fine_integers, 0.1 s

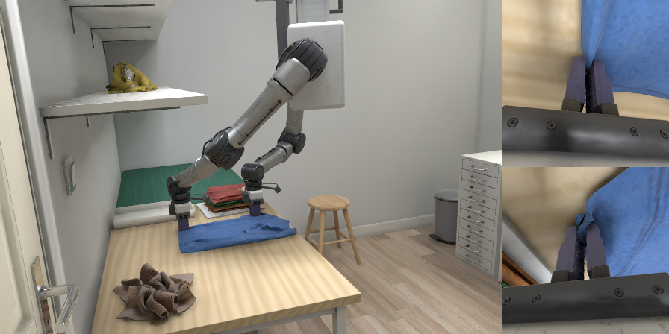R 250 -117 16, 1 0 -100, -32 95 0, 8. L 518 26 18, 0 0 -100, -31 95 0, 7. Base. Camera 120 1513 576, 8 -97 -22, -100 -7 -6
24973,-11726,1588,-5037,30948,54,782,51849,2629,1797,4986,-30987,-7,657,0,0,0

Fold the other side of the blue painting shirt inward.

24745,-11451,1291,-5036,31048,41,618,51693,3041,1632,5007,-30970,-40,600,-5,3,2
